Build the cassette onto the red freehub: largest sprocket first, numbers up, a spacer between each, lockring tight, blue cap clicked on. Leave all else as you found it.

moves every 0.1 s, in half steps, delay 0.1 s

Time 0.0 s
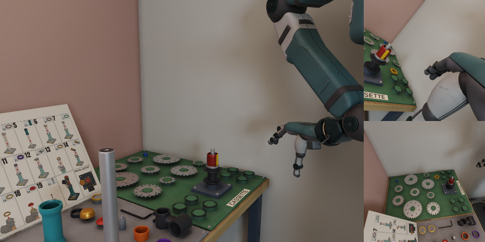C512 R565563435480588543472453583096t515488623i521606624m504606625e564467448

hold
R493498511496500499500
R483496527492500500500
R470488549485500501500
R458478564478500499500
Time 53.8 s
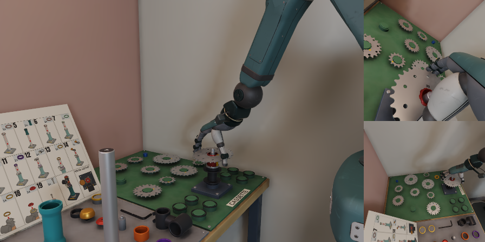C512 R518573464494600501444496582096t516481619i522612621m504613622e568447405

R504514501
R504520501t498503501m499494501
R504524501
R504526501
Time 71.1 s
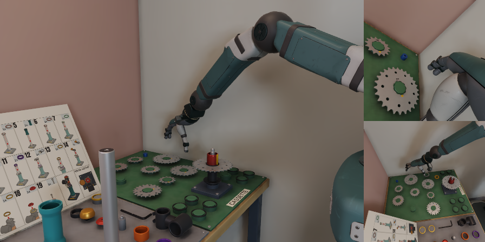C512 R489583531492599513447485583096t515477617i521617618m504618619e552490438

R480528543
R489514522
hold
hold
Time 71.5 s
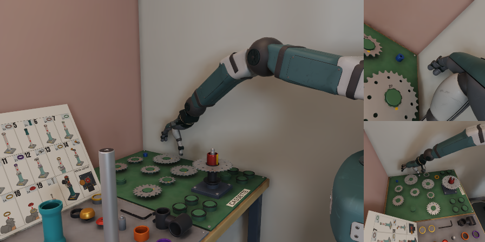C512 R486587537491599514448483583096t515477617i521617618m504618619e551499441

hold
R498518501
R497536503
R498540501
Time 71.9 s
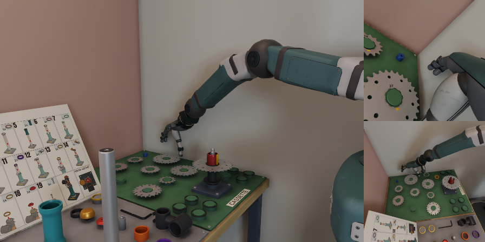C512 R486592537491599514448483583096t515477617i521617618m504618619e550502442

R498530501
R495516503
R491506504
R488500499502498500500
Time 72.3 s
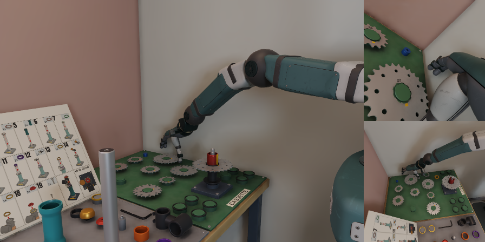C512 R485595538491599514448483583096t515476617i521617618m504618619e550507442

R490500491
R490500489500498500500
R490500489
R488500489500498500500
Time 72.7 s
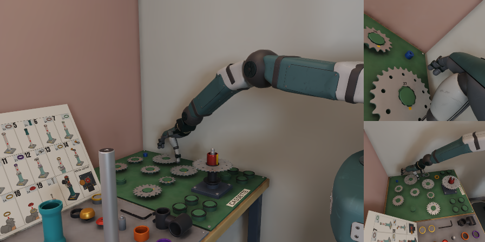C512 R483595536490598515446483582096t515476617i521617618m504618619e549506441

R488498489
R488498491500498500500
R488500491500498500500
hold
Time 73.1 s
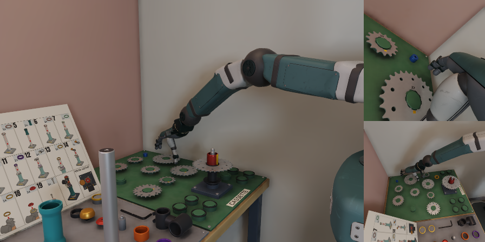C512 R480595533490598514445483582096t515476617i521617618m504618619e548506440

R496500499
hold
hold
R497500497
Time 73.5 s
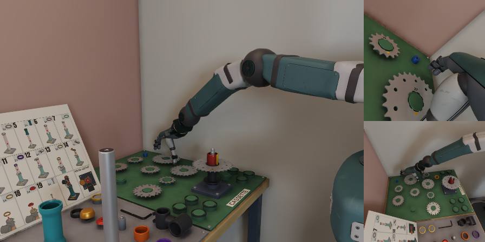C512 R480595533490598514445483581096t515476616i521617618m504618619e547506440

R493500494500498500500
R496504493497498497500
R500508490493500496500
R499514494489500493500
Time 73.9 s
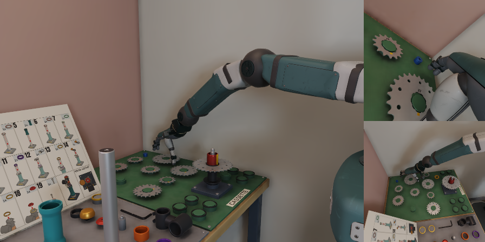C512 R479596532492599512444485581096t515476617i521617618m504618619e547506440

R497516497488498491500
R496512499489500493500
R498504500497500497500
hold
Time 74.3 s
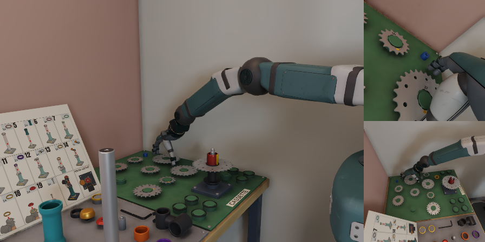C512 R479598531496600505443493582096t515476617i521617618m504618619e546511441

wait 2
Rt500503502i500493504m500495503
Rt500505503
Ri500493504m500495503
Ri500494503m500495503
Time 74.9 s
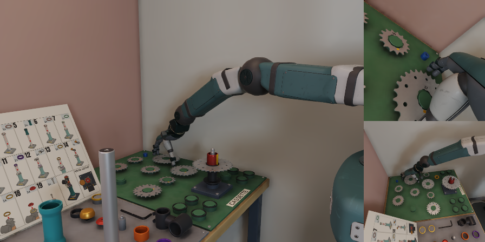C512 R479598531496600506443493582096t515479619i521611621m504613621e546511440

Rt500502501i500495503m500496503
Rt500502501i500495503m500496503
Rt500506503i500496502m500495502
Ri500495501m500494501
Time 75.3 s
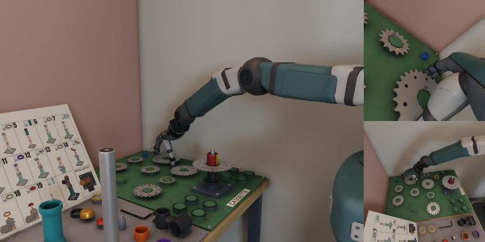C512 R479598531496600506443493582096t515481620i521606624m504609625e546511440

Rt500502501i500501500m500494500
Rt500504501i500501500m500500501
Rt500508502i500498501m500500501
R500502500500500500500t499509503i500495502m500499501
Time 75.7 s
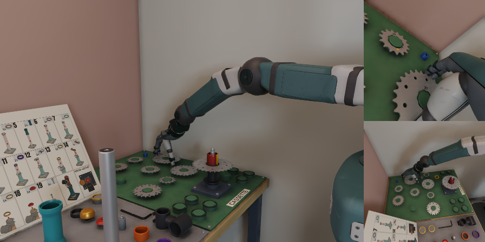C512 R479598531496600506443493582096t516482620i521607624m504606625e546511440

Rt499507502m500497500
R500502502m500496500
Rm500497500
Rt499505501
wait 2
R500502500
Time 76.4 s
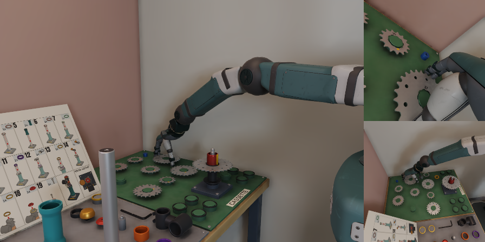C512 R479598531496600505443494582096t516485621i522606624m504607625e546511440

hold
R502498500
R502494500
hold
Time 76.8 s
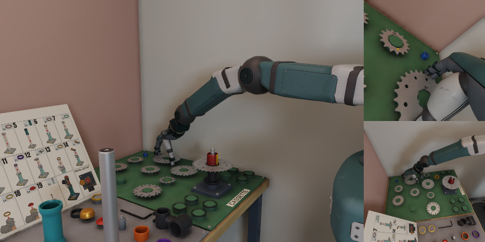C512 R479597531496600505443494582096t516485621i522606624m504607625e546510440

hold
hold
R500486500
R503470497
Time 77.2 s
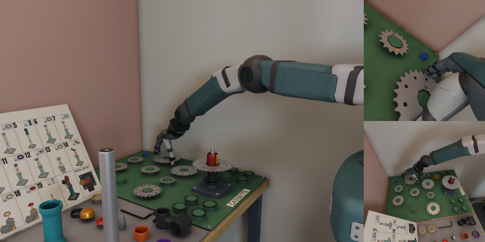C512 R479596531496600506443493582096t516485621i522606624m504607625e546509440

R509454486
R517446471
R527446453
R537450437
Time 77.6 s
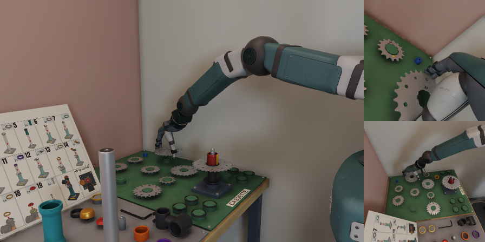C512 R482586525496600506443493582096t516485621i522606624m504607625e548493437

R541452429500498498500
R541454429t499503501m500495501
R541454429499498498500
R541454429
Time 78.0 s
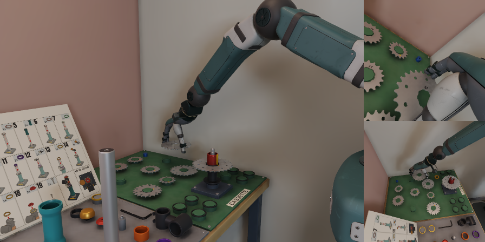C512 R491576510496600506442492581096t515484621i522606624m504607625e554472428

R541454429498498500500
R539456431t500506502i499496501m500497500
R539456431t500505502
R541458429499498498500t500501501i500498500m500497499
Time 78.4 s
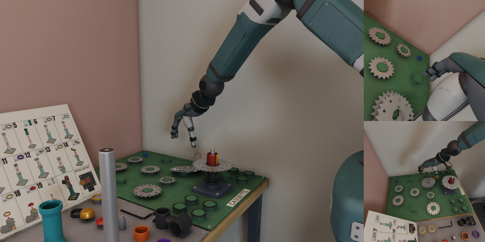C512 R500567495496600506441492580096t515490623i521600626m504602626e561458418

R541464431500496498500t500509501i500497499m500496499
R538476433t500507501i500497500m500495500
R525488456i500497499m500494500
Rt500504500i500495500m500494500
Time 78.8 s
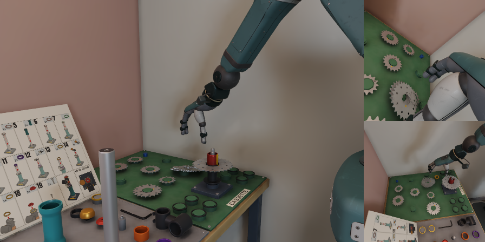C512 R508561482496600507440492579084t515497625i521596626m504597625e567449408

Rt500504500m500495500
R500500500500500500500i500495500m500495500
Rt500503500i500495500m500495500
R500492500t500503500i500495500m500495500
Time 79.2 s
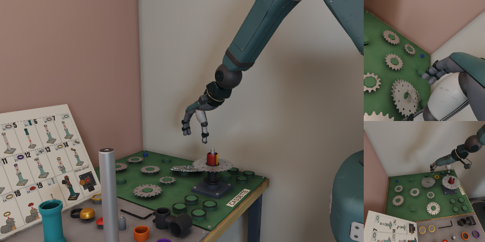C512 R508561482496600507440492579074t515502625i521590625m504590625e568448407

R500482502t500503500i500495500m500495500
R500480500t500503500i500495500m500495500
R500488500t500503500i500495500m500495500
Rt500503500i500495500m500495500
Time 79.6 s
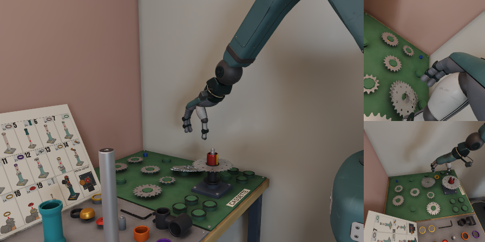C512 R508557482496600507440492579063t515505625i521583625m504583625e569447406

Rt500504500i500495500m500495500
Ri500495500m500495500
Rt500504500i500495500m500495500
Rt500504500i500495500m500495500 B505500500
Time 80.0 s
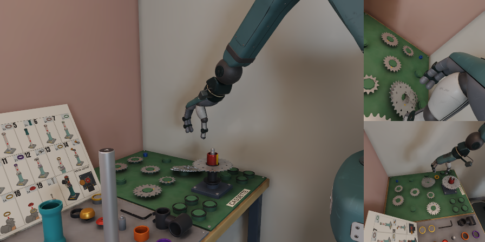C512 R507557482496600507440492579053t515509625i521577625m504577625e569447406

Rt500504500i500495500m500495500 B517500500
Rt500504500i500495500m500495500 B531500500
Rt500504500i500495500m500495500 B539500500
Rt500505500i500495500m500495500 B535500500
